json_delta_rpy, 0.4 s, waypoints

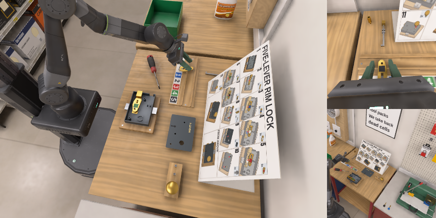R 660 235 949, 65 3 -76, 6 -100 1, 40. Base. Camera 681 -398 1672, -12 46 -88, 98 18 -4

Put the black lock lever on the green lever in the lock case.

{"arm": {"position": {"x": 0.9, "y": 0.1, "z": -19.5}, "rotation": {"roll": 0.1, "pitch": 0.0, "yaw": 0.0}}, "base": {"forward": 0.0, "left": 0.1, "turn_left": 0.0}}
